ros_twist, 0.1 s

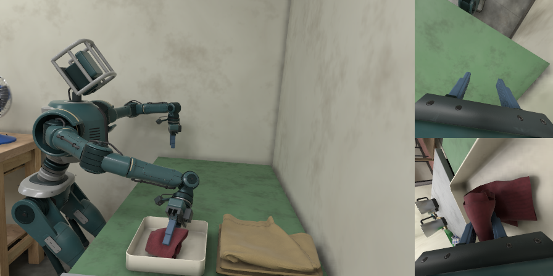R 516 -515 45, -18 -69 -70, 16 68 -72, 29. L 404 394 138, 0 0 -100, -24 97 0, 58. Base. Camera 621 -1413 551, -1 98 -20, 100 3 7

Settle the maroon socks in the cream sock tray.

right_twist: {linear: {x: 0.002, y: 0.026, z: -0.013}, angular: {x: 0.00, y: 0.00, z: 0.00}}
right_gripper: {position: 0.029}
left_twist: {linear: {x: 0.000, y: 0.000, z: 0.000}, angular: {x: 0.00, y: 0.00, z: 0.00}}
left_gripper: {position: 0.058}
cmd_vel: {linear: {x: 0.000, y: 0.000}, angular: {z: 0.00}}
